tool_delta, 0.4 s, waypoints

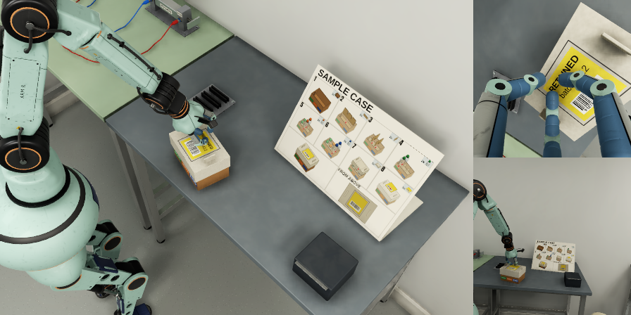R -107 1092 898, 35 91 21, -79 41 -46, 20, tips 0 -18 146, 15 9 146, -16 9 147. Base. Camera 1217, -1 80 60, 100 1 0

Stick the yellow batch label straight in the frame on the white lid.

R500506506500500500501t500500500i500500500m500500499 B500500500
